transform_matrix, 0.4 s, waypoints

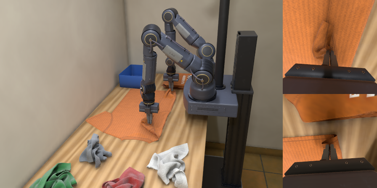R 299 -236 39, 0 0 -100, -100 1 0, 4. L 358 226 24, 0 0 -100, -100 1 0, 3. Base. Camera 26 1501 809, 26 -87 -41, -96 -26 -5
right matrix: -0.012 -1.000 -0.004 0.299 -1.000 0.012 0.002 -0.236 -0.002 0.004 -1.000 0.039; gripper: 0.004
left matrix: -0.011 -1.000 -0.001 0.358 -1.000 0.011 0.001 0.226 -0.001 0.001 -1.000 0.024; gripper: 0.003
base: 0.000 0.000 0.000

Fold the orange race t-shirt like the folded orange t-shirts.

right matrix: -0.012 -1.000 -0.004 0.301 -1.000 0.012 0.002 -0.238 -0.002 0.004 -1.000 0.045
left matrix: -0.011 -1.000 0.001 0.362 -1.000 0.011 0.002 0.227 -0.002 -0.001 -1.000 0.041; gripper: 0.004
